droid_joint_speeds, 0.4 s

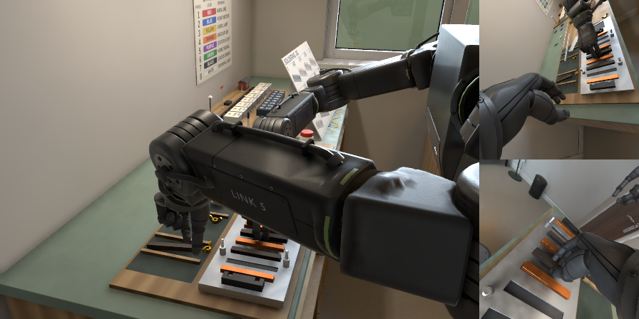R joints 67 25 -88 104 75 -51 -13, 408 62 39, 0 0 -100, 1 100 0, 8, tips 12 29 104, 20 50 105, 5 50 105, -9 36 47, -19 35 42. L joints 109 82 -112 113 109 -53 -31, 452 304 172, 0 0 -100, -57 82 0, 19, tips 13 -24 104, 20 -55 105, 6 -55 105, -8 -33 55, -18 -33 50. Torso joints 747. Base. Camera 248 750 514, 27 -87 -41, -96 -30 0

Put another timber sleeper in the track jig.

[0.00, 0.00, 0.00, 0.00, 0.00, 0.00, 0.00, 0.84, -0.001, -0.021, 0.004, 0.002, 0.015, 0.003, 0.000, 0.012, 0.003, 0.000, 0.000, 0.000, 0.000, 0.000, 0.000, 0.00, 0.00, 0.00, 0.00, 0.00, 0.00, 0.00, 0.77, 0.000, 0.000, 0.000, 0.000, 0.000, 0.000, 0.000, 0.000, 0.000, 0.000, 0.000, 0.000, 0.000, 0.000, 0.000, 0.000, 0.000, 0.000, 0.000]
